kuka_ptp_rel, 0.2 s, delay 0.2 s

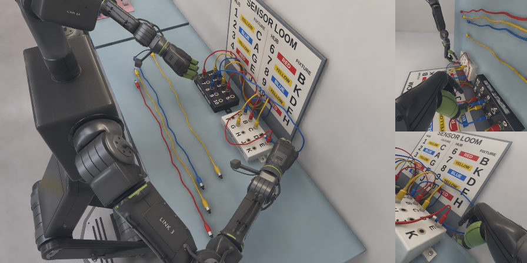R joints 32 59 -53 98 59 1 8, 564 -218 67, 55 41 -73, 65 33 68, 8, tips 15 30 124, 15 63 125, 6 43 74, -10 40 66, -22 39 60. L joints 87 74 -103 138 40 -30 -16, 422 161 143, 75 1 -66, -1 100 0, 12, tips 15 -28 124, 15 -66 126, 7 -44 74, -10 -40 66, -21 -39 59. Torso joints 438. Base. Camera 76 -614 896, 26 55 -79, 91 -42 0

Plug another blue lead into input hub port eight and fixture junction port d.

R: PTP_REL {A1 0.96, A2 -1.39, A3 -1.10, A4 -1.57, A5 -0.34, A6 0.28, A7 -0.10}
R: GRIP(6.1)
R: SET_thumb({thumb_x -0.4, thumb_y 1.6, thumb_z -0.1})
R: SET_index({index_x -0.3, index_y -1.1, index_z 0.1})
L: PTP_REL {A1 -1.49, A2 -1.90, A3 2.97, A4 0.32, A5 -0.68, A6 -2.92, A7 9.46}
L: GRIP(6.7)
L: SET_thumb({thumb_x -0.9, thumb_y -0.6, thumb_z -1.0})
L: SET_index({index_x -0.8, index_y 1.2, index_z -0.1})
L: SET_middle({middle_x 0.0, middle_y 0.0, middle_z -0.1})
